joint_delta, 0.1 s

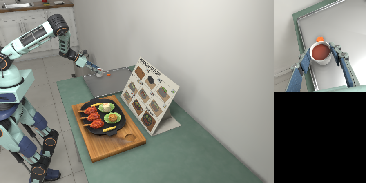R joints -9 61 51 119 -132 69 -47, 502 363 61, 76 15 -63, 20 -98 0, 55. Torso joints 403. Base. Camera 697 -1159 807, 6 85 -53, 100 -7 -1

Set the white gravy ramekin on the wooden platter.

R537452516529518474489494 B500500500
